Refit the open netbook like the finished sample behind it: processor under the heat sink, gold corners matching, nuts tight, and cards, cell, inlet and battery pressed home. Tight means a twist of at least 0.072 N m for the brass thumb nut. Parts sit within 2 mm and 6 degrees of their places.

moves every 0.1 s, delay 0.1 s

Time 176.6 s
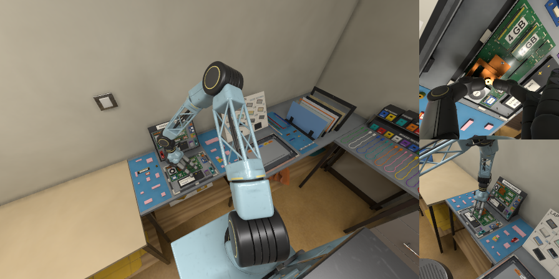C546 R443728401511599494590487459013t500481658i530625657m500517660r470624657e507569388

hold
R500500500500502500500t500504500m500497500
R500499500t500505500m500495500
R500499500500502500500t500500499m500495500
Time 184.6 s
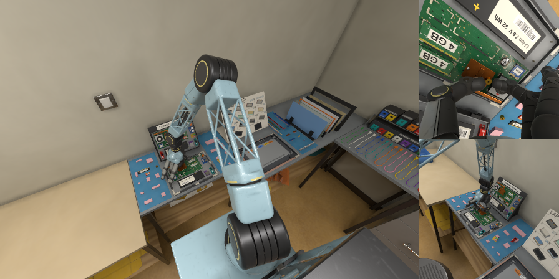C546 R442728400496599488461488409013t500481658i530614666m500516660r470619662e499560381

R500500500499445500500
R501501500499445500500i500505496
R501501500500445500500
R500500500500446500500r500501499
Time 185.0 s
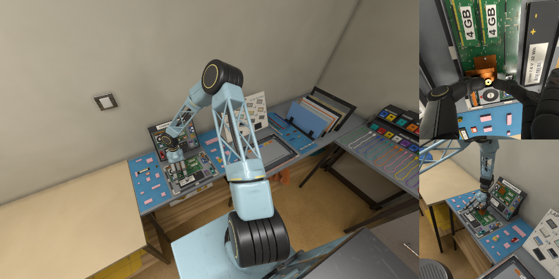C546 R443729400506599488543487410013t500481658i530624658m500516660r470624658e506567386

R499499500500447500500i500503498
R500500500500459500500
R500500499500481500500i500502498
R499500499500496500500
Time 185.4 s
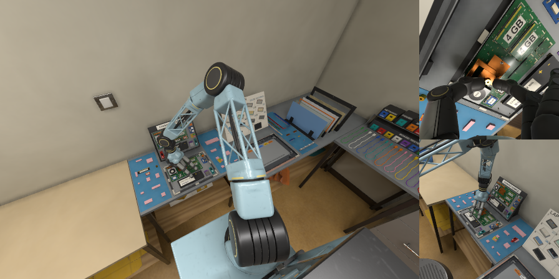C546 R443728400511599494590487457013t500481658i530624657m500516660r470624657e508571389

R500500500
hold
Rt500504500m500496500
R500499499500502500500t500505500m500495500
Rt500505500m500495500
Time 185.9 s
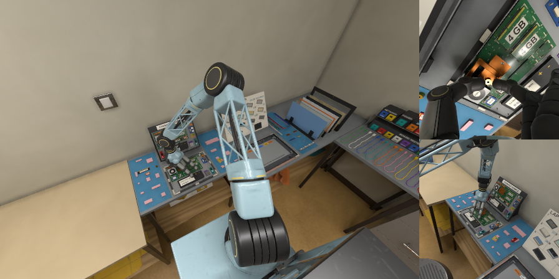C546 R443728400511599494590487458012t500481658i530625657m500516660r470624657e508571389

R500500500500502500500t500500499m500495499
R500500500500503500500t500501499m500498499
R500500500500505500500t500503497i500497503m500494496r500497502
R500500500500517500500t500506496i500493506m500491494r500493506
